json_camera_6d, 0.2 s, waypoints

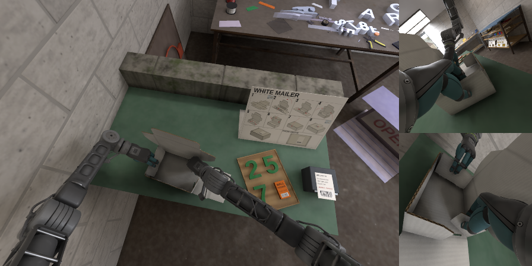R -21 172 839, 2 23 97, -75 -64 17, 0, tips 15 41 123, 16 52 126, 7 45 63, -10 43 55. L -235 150 835, 36 48 80, -88 -10 46, 12, tips 17 -36 125, 24 -63 126, 6 -63 125, -10 -43 55. Base. Head -5 66. Camera 1738, 0 -41 -91
{"right": {"position": [-0.021, 0.172, 0.839], "rotation": [-0.664, 0.731, -0.159, -0.747, -0.642, 0.171], "gripper": 0.000, "thumb": [0.015, 0.041, 0.123], "index": [0.016, 0.052, 0.126], "middle": [0.007, 0.045, 0.063], "ring": [-0.010, 0.043, 0.055]}, "left": {"position": [-0.235, 0.150, 0.835], "rotation": [-0.300, 0.873, -0.384, -0.884, -0.102, 0.457], "gripper": 0.012, "thumb": [0.017, -0.036, 0.125], "index": [0.024, -0.063, 0.126], "middle": [0.006, -0.063, 0.125], "ring": [-0.010, -0.043, 0.055]}, "base": [0.000, 0.000, 0.000], "head": [-0.088, 1.151]}

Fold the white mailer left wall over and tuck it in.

{"right": {"position": [-0.017, 0.184, 0.852], "rotation": [-0.660, 0.733, -0.164, -0.750, -0.633, 0.191], "gripper": 0.000, "thumb": [0.021, 0.074, 0.104], "index": [0.025, 0.016, 0.103], "middle": [0.007, 0.045, 0.063], "ring": [-0.010, 0.043, 0.055]}, "left": {"position": [-0.234, 0.158, 0.845], "rotation": [-0.301, 0.872, -0.387, -0.884, -0.102, 0.456], "gripper": 0.000, "thumb": [0.020, -0.069, 0.110], "index": [0.020, -0.040, 0.117], "middle": [0.005, -0.049, 0.119], "ring": [-0.010, -0.043, 0.055]}, "base": [0.000, 0.000, 0.000], "head": [-0.089, 1.151]}
